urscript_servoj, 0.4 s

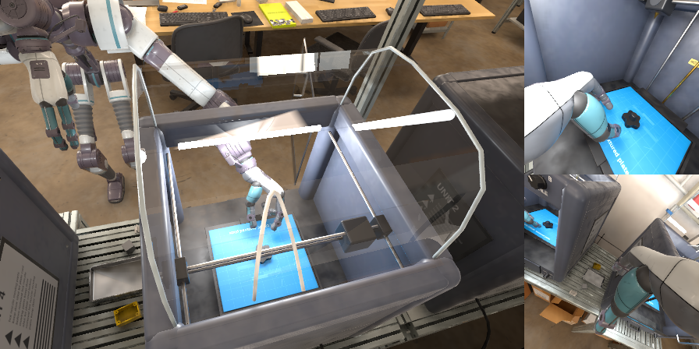R joints 147 20 -82 108 -101 97 -94, 651 111 435, 0 0 -100, 100 0 0, 119, tips 21 -14 152, 30 130 154, 6 130 155. L joints 70 45 -10 91 19 -73 91, 917 567 202, 68 -23 -70, -33 -94 0, 24, tips 22 -27 153, 22 -88 154, 8 -54 93. Torso joints 345. Camera 1311 373 1023, -56 23 -80, 26 96 9
servoj([2.5641, 0.3561, -1.4318, 1.8766, -1.7602, 1.6892, -1.6474]) # right
rq_move(0) # right
set_thumb([0.021, -0.014, 0.152]) # right
set_index([0.030, 0.130, 0.154]) # right
set_middle([0.006, 0.130, 0.155]) # right
servoj([1.2252, 0.7857, -0.1691, 1.5845, 0.3328, -1.2672, 1.5962]) # left
rq_move(205) # left
set_thumb([0.022, -0.027, 0.153]) # left
set_index([0.022, -0.088, 0.154]) # left
set_middle([0.008, -0.054, 0.093]) # left
set_torso([0.345])

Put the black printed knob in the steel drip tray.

servoj([2.5633, 0.3561, -1.4320, 1.8756, -1.7604, 1.6884, -1.6484]) # right
servoj([1.2682, 0.7537, -0.1942, 1.5317, 0.3079, -1.2543, 1.5872]) # left
rq_move(204) # left
set_middle([0.008, -0.054, 0.092]) # left
